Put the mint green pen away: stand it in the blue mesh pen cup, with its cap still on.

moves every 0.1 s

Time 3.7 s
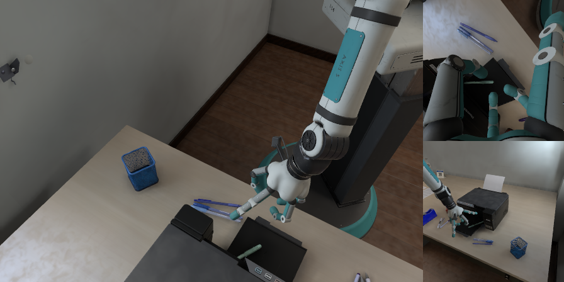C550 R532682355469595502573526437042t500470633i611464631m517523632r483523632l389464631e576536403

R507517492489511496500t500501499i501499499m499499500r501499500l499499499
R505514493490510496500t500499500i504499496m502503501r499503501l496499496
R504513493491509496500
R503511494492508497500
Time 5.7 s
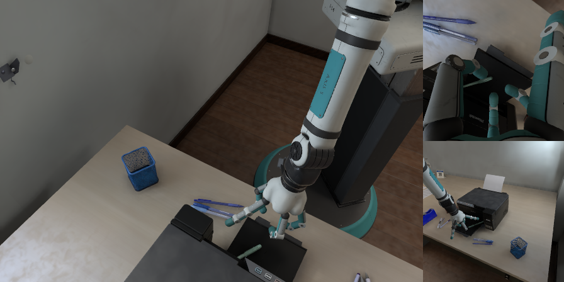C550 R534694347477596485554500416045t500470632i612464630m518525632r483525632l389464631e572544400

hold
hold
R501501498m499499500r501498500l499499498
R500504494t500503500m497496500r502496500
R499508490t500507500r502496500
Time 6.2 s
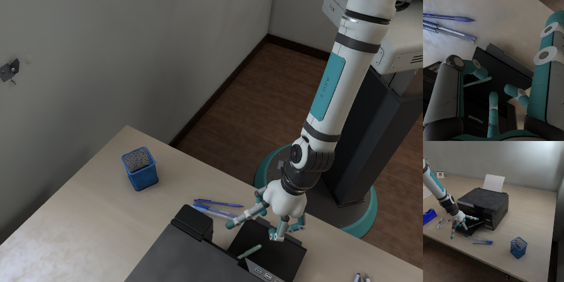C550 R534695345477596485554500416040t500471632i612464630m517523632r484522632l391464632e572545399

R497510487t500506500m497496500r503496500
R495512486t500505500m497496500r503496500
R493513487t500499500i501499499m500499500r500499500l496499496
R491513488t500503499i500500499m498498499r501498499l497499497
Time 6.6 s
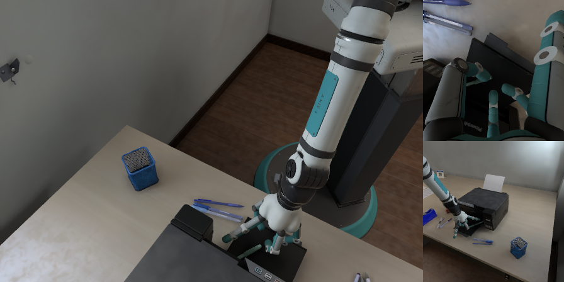C550 R532701339477596485554500416032t500476632i612464630m514519632r486519632l391464633e571553396

R489513489t500501500i501500499m499499500r501499500l496499496
R489512492t500501499m499499499r501499499
R491510494t500503498i497501502m498497498r503497498l498500498
R493507496t500499500i500500499m500500501r500500501l496499496
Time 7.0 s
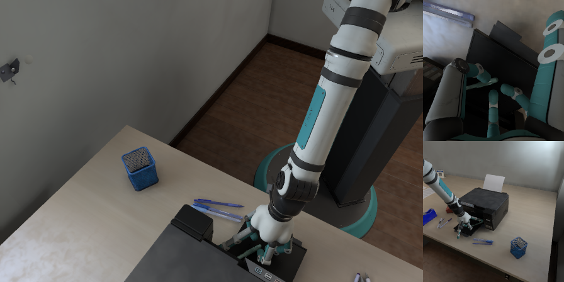C550 R527707335477596485554500416026t500479631i610464631m513517631r488517631l392465634e569560395

R495506497t500502500i499500500m499499500r501499500l496499497
R497504498t500503499i498500502m498497499r502498499l499500499
R498502500t500500502i502499499m500500501r500500501l496499496
R499501501t500498502i501500499r499501501
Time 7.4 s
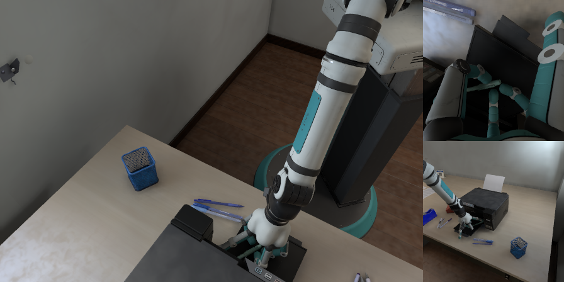C550 R525708334477596485554500416024t500480632i611464630m511516631r488516632l390464631e568564394

Ri502499498
R500501501t500499500m502502502
hold
R500500501m502503503
hold
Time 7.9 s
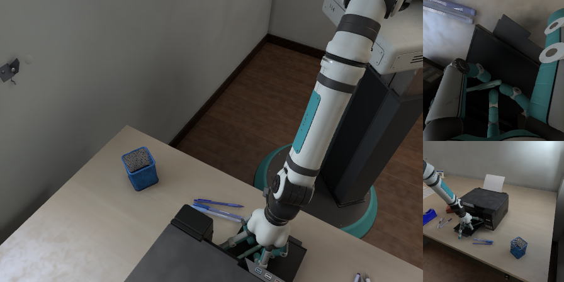C550 R525708334477596485555500416026t500478633i612463629m512516631r487517632l388464629e568564394

R500500501500501500500t500502500m501502503r501499500
R500500501500503500500t500505500m498498502r503496500
R500501501500505500500
R501501501500507500500t500505500m498497501r503496500
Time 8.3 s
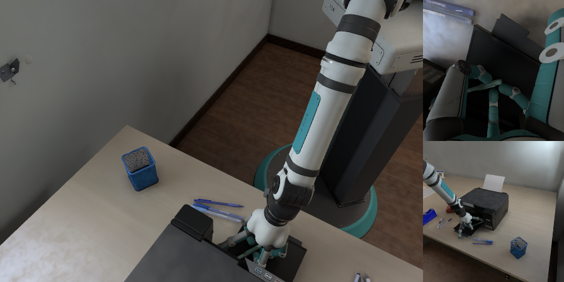C550 R525709334477596486551499414020t500482633i612463629m510514631r489515633l388464629e568564394

R501500501500507501500t500505500m498497501r503496500
R501500501500505501500t500505500m498497502r503496500
R501500501500504500500t500505500r503496500
Rt500500499m501501502r503496500
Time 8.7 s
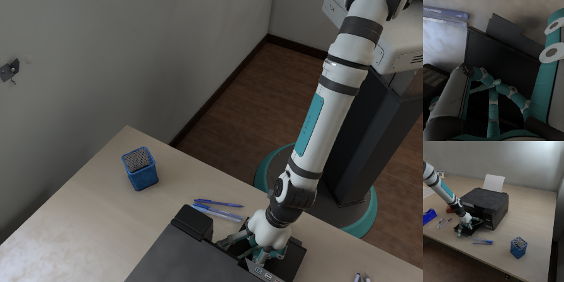C550 R525709334476596487544500410010t500487633i612463629m507510632r492511633l388464629e568565394

R500500502t500502498i500501501m501500500r501498498
Rt500504497i497501503m499498498r501497496l504501503
Rt500505497i494502505r501497496l506501505
Ri494502505r502497497l506501505
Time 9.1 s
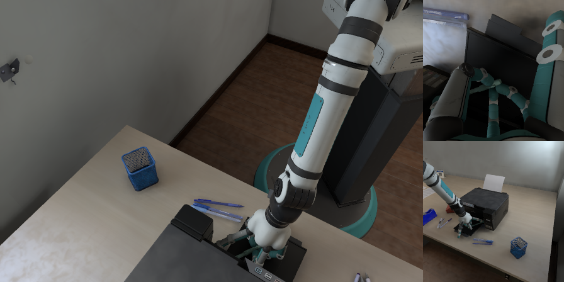C550 R525709334476596488544500410010t500488632i610464632m507511631r493511633l391465632e568565394

Ri494502505l506502505
Ri494502505m499497499l506502505
Rt500503498i494502505l506502504
Ri494502504l506502504
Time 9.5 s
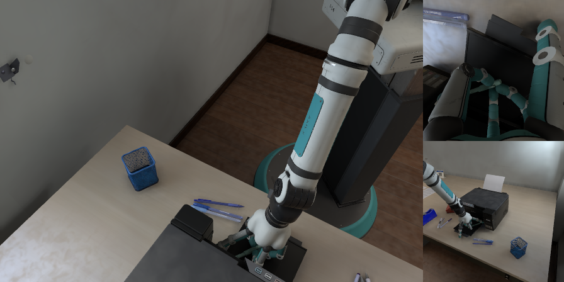C550 R525709334476596488544500410009t500488632i603466637m507511631r493511633l398467638e568565394

Ri494502504l506502504
Ri494502504l507502504
Ri493502504r502496496l507502504
Rl507502504
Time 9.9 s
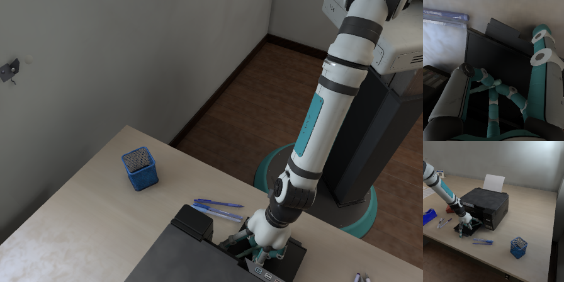C550 R525709334476596488544500410009t500488632i598468641m507511631r493511633l406469642e568565394

hold
Ri495502503m500497499l503501502
hold
R502498503501499500500
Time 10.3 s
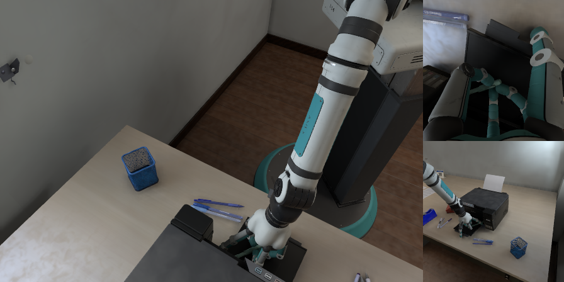C550 R525709335476596488544500410009t500488632i595469642m507511631r492511633l410471645e568565394

R504495505502498500500
R506493508503496501500t500502499r502497497l499500499
R507490512504495501500i500500499r502497498l497499498
R507489516507493500500i502499498l496499497
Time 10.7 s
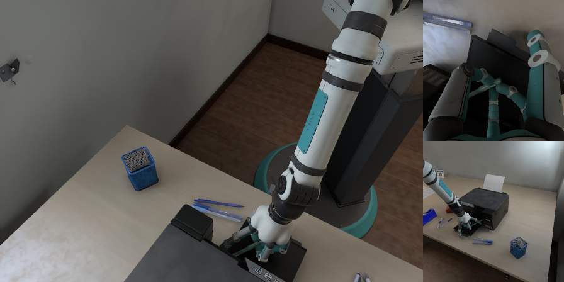C550 R527706338476597491548504412009t500488632i591471645m507510632r493511632l410471645e569561394

R506487520509490500500i504498498m499498499l495499497
R504486525511486501500i504498498l496499498
R500484528513483502500
R495484531516480501500m499498498
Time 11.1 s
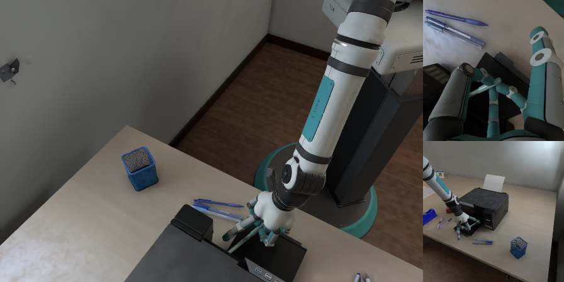C550 R529702346475597500562515423009t500488632i595469642m507510632r493510633l405469642e570554396

R490484533518478501500i499501500m499497498l501500501
R484483533518477501500t500503498i497501501m498497497r502497497l503501502
R480482532518477501500i496501502l504501502
R475481531518477500500i496501502
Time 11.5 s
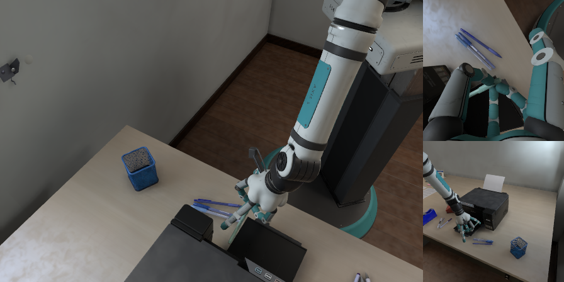C550 R523695360471595515582533453009t500488632i593470643m507510632r493511633l406470643e568549399

R471481530518477500500l503501501
R466480528517477500500
R463479527516477500500i498501501l502501501
R459479525516477501500
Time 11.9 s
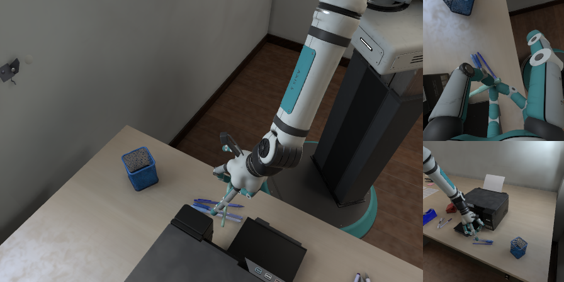C550 R507686374463588529592539498009t500488632i590471644m507510632r493511633l410471644e563546404

R456478522516478501500
R454477519516478501500
R452476517516478501500
R452477516516478502500
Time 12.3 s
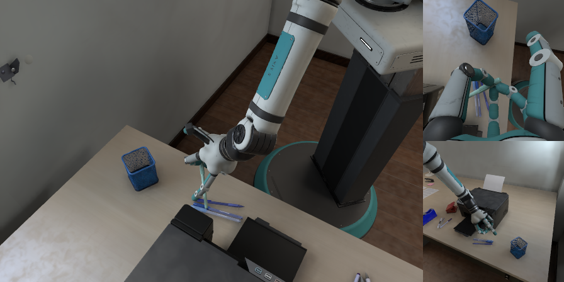C550 R490678381453582534587537532009t500488632i589471645m507510631r493511632l410471645e558545409

R451477514516478502500
R451477512516478502500
R451478511517478503500
R453479509517478503500
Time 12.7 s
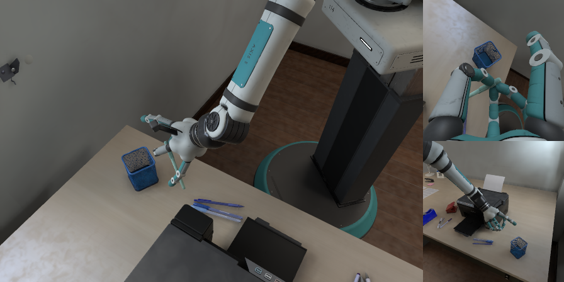C550 R468668386440572535570526566009t500488632i589471645m507510631r493511632l411471645e552546413

R455481508517478503500
R458483507516480503500
R463486506515482503500
R468489505513485503500
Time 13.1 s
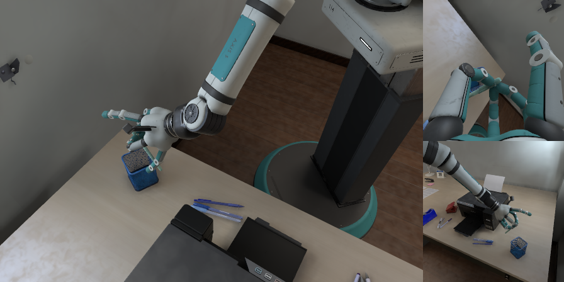C550 R446659389426560531543506590009t500488632i589471645m507510631r493511632l411471645e547549417

R474494505511488502500t500502500m497496497
R480498503509490502500i501500500m498497497r501497498
R485500503506493501500i502499499l498499499
R492502503504496500500i504499498r501498499l496498498
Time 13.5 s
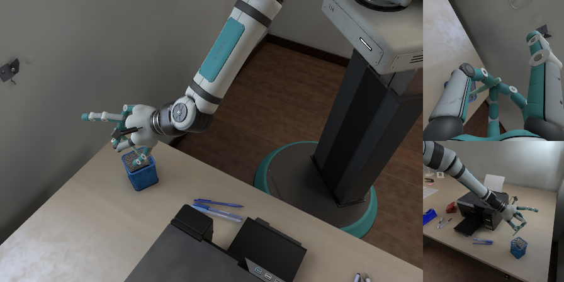C550 R436658390421554528529494595009t500488633i590471645m507510631r493510632l410471645e544553418

R497502502502497500500i505498498l495498497
R500502501501498501500i504499498
hold
Ri502499499l498499499
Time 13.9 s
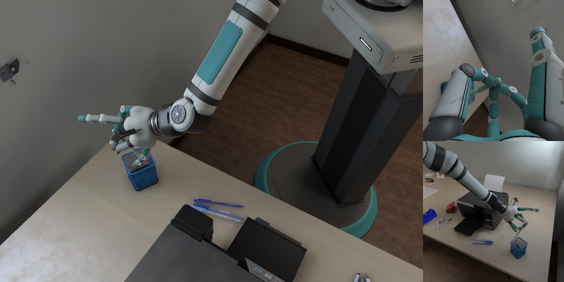C550 R435659390420553527527492596009t500488633i595469642m507510631r493510633l406469642e543554419

hold
hold
R501499500500498501500
R502500499500496501500
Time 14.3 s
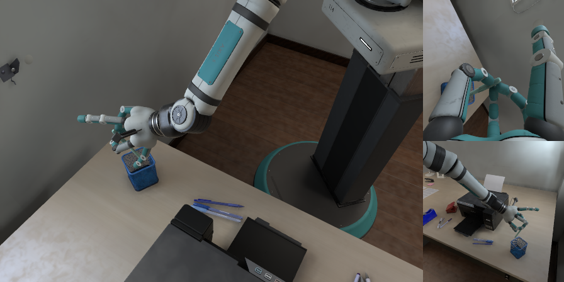C550 R435659390419553526526492596009t500488633i597468642m507510631r493510633l404468641e543554419

R502500499500494503500
R502500498500493504500
R503501497501490505500
R503501497501487506500
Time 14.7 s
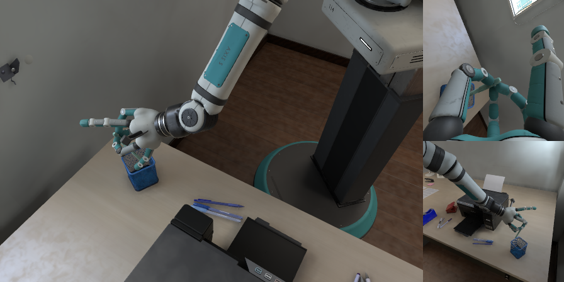C550 R436660388414548517515492599009t500488633i597468642m507510631r493510633l404468641e543553419

R504502497501486507500
R504504497500486507500
R504510497500488506500
R504515498500490504500
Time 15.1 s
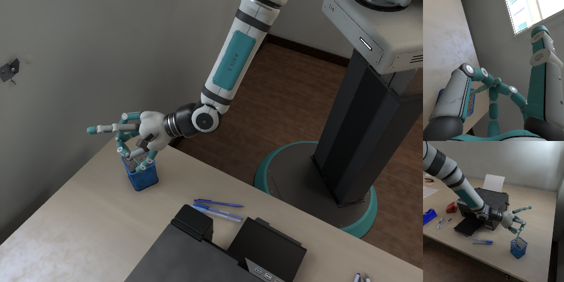C550 R437663386408539499495492600009t500488633i597468642m507510631r493510633l404468641e542554421

R503521499
R502526501500498501500
R501528501
R501527501
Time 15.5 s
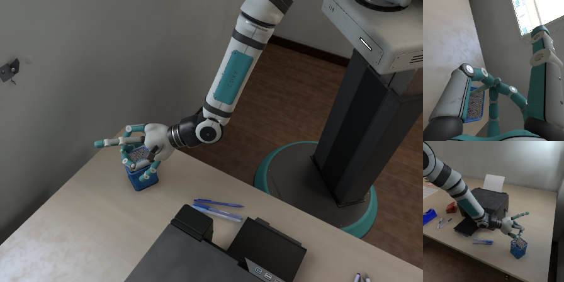C550 R437673385408538496492492599009t500488633i597468642m507510631r493510633l404468641e539563420

R501524501
R501521501
R501516501
R501513502
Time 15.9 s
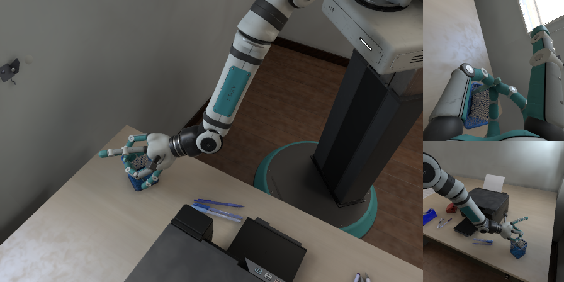C550 R437683385408538496492492599009t500488633i597468642m507510631r493510633l404468641e538571419

R501509502t500503498i501500499r500498499l499500500
R501505501
hold
R501500501
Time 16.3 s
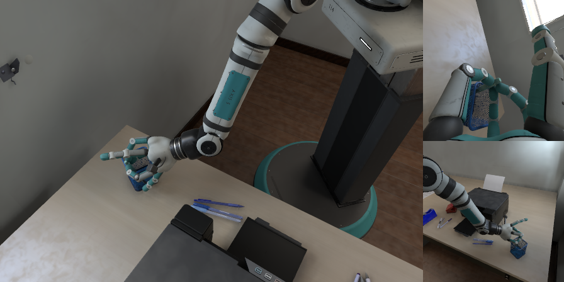C550 R437686385408538496492492599009t500488633i597468641m507510631r493510633l403468641e538574419

hold
hold
Rt500502498i499500500m499497498r500499499
R501500501t500501499m500499499r500500499
Rt500499500i501500500m500501500r500501500
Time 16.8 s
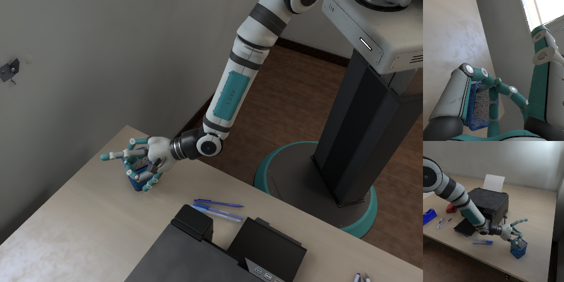C550 R437686385408538496492492599010t500488633i596468641m507510632r493511633l403468641e538575419

R501500501i501500500
Rt500499500m501501500r499501500
R501498502t500498500m501501500
R501496502t500497500m502502500r498502500
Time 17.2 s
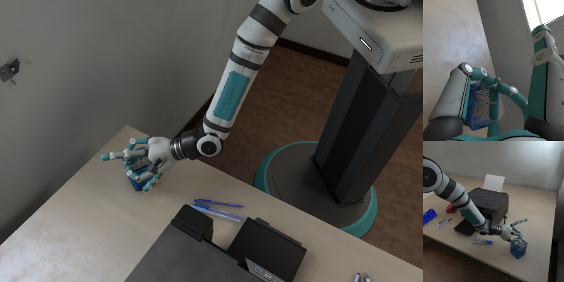C550 R437686385408538496492492599012t500486633i598468641m508511632r492512633l403468641e538575419

R501495501t500493500i507498495m504505500r496505500l492498495
R503493501t500491500i511496492m506508501r495507500l489496492
R506490502t500490500i512496491m507510501r494508500l490497493
R509484503t500489500i508497493m508510501r493509500l493498493
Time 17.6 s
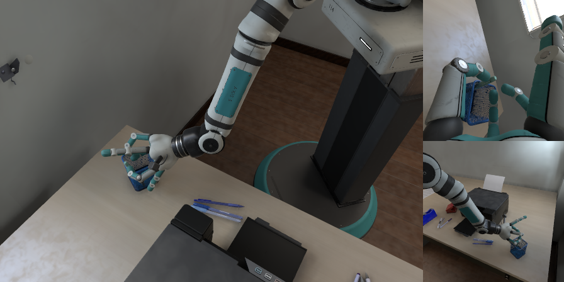C550 R439683386408538496492492599033t500475633i609465633m514520632r486519633l393465634e538572419

R513479504t500491501i505499496m506508503r494508501l494498494
R518472505i503499497m504505501
R523466505
R525464505t500499500
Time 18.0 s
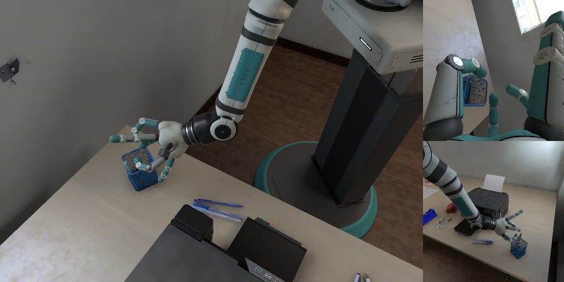C550 R447671387408538495491492599049t500468634i610464632m519527633r481526633l388464630e542558419

R526464505i503499497
R527465505i504499496
R528466505l499500500
R529467505
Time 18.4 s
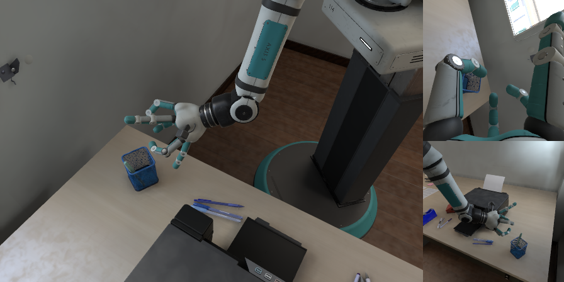C550 R459657389408538495491492599049t500468634i611464631m519527633r481526633l387463629e549542420

R529469505
R526472504
R522477504
R517482503
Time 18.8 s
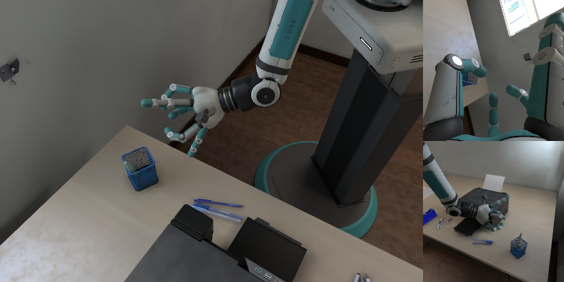C550 R469646390408538495491492599049t500468634i611464631m519527633r481526633l387463629e557530422

R513487502
R507493502
hold
hold
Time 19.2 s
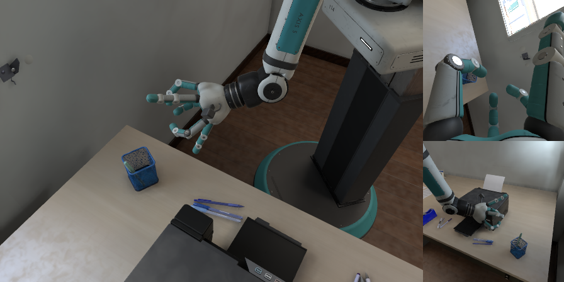C550 R472644391408538496492492599049t500468634i611464631m519527633r481526633l387463629e560527422

hold
hold
hold
hold
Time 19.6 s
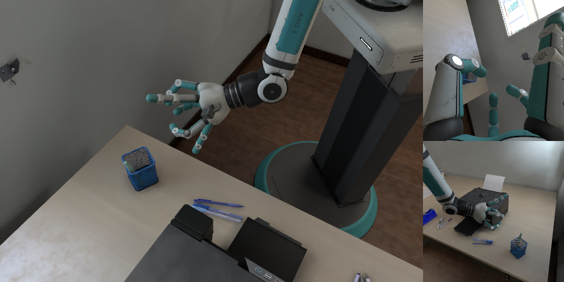C550 R472644391408538496492492599049t500468634i611464631m519527633r481526633l387463629e560527422

hold
hold
hold
hold
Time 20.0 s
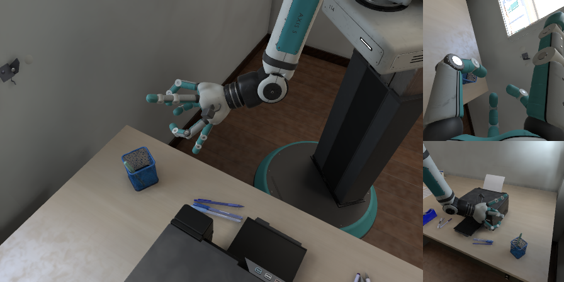C550 R472644391408538496492492599049t500468634i611464631m519527633r481526633l387463629e560527422

done
